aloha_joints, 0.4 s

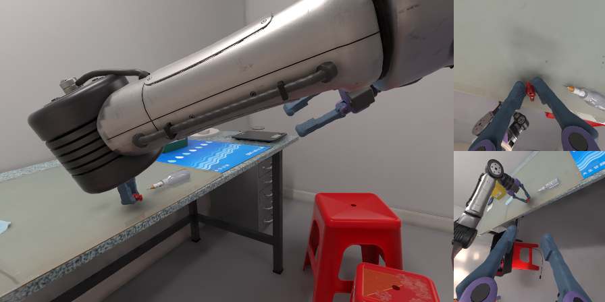R joints 87 0 -94 104 -140 40 116, 372 248 195, 26 83 -49, 34 -56 -76, 45. L joints 44 62 -34 64 70 -92 -107, 496 598 30, 3 -7 -100, 99 -14 4, 15. Torso joints 150. Camera -107 471 272, 95 -16 -25, -18 -98 -5
[0.769, 1.083, -0.589, 1.123, 1.227, -1.608, -1.861, 0.15, 1.520, -0.002, -1.645, 1.824, -2.447, 0.702, 2.029, 0.45, 0.150]

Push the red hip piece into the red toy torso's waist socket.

[0.751, 1.069, -0.594, 1.101, 1.220, -1.574, -1.872, 0.25, 1.520, -0.003, -1.645, 1.821, -2.446, 0.699, 2.027, 0.45, 0.150]
